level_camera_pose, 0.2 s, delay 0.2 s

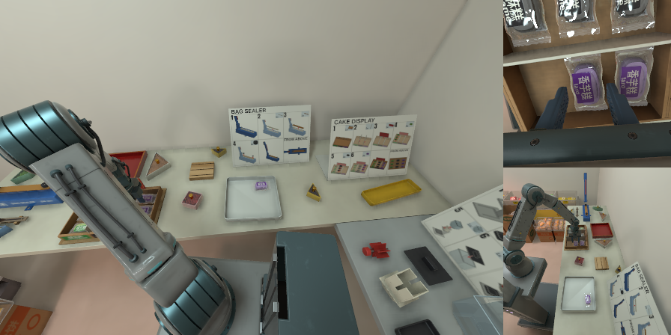R -470 672 427, 1 100 0, -5 0 100, 46. Base. Head -86 46. Camera 723, 0 72 70, 100 0 0
R383668357501600500495500600046 B500500500 E500500

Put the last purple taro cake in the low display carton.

R389644359501600500510500599046
